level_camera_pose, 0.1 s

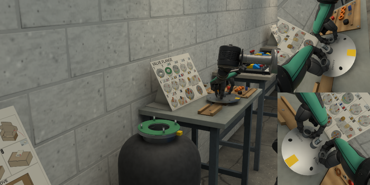R 523 529 1940, 1 100 0, -98 1 19, 21, tips 15 28 124, 25 64 125, 4 65 125, -10 43 56, -22 42 51. L 463 526 1850, 1 100 -1, 13 -1 -99, 23, tips 15 -28 124, 24 -66 125, 5 -65 125, -10 -42 56, -22 -42 51. Base. Camera 567, -1 26 97, 100 3 0
R631632735501600500402501519021t500500500i500500500m500500500r500500500l500500500 L616632713501600499513499401023t500500500i500500500m500500500r500500500l500500500 B500500500

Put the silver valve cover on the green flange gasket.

R631627734500600500402500519006t504537484i497481493m501483492 L616626712501600500513500401008t503464484i497519493m500518492
